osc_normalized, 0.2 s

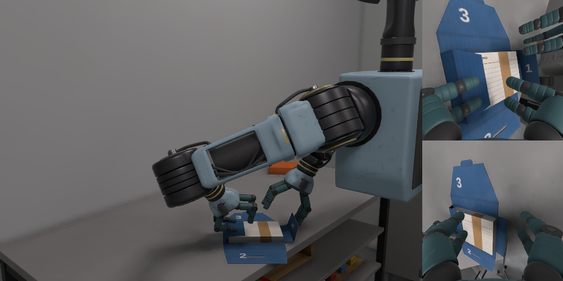R 384 -101 48, 33 34 -88, -63 -62 -47, 92, tips 19 -54 131, 19 54 131, -19 54 131, -19 -54 131. L 420 29 38, -22 -61 -76, -72 -42 55, 36, tips 19 26 110, 19 -26 111, -19 -24 110, -19 26 111. Base. Camera -268 865 496, 68 -70 -20, -72 -70 -1

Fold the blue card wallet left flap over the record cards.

[0.019, 0.012, -0.023, 0.000, 0.000, 0.000, -0.65, 0.000, 0.000, 0.000, 0.000, 0.000, 0.000, 0.000, 0.000, 0.000, 0.000, 0.000, 0.000, 0.000, 0.000, 0.000, 0.000, 0.000, 0.000, 0.34, 0.000, 0.000, 0.000, 0.000, 0.000, 0.000, 0.000, 0.000, 0.000, 0.000, 0.000, 0.000, 0.000, 0.000, 0.000]
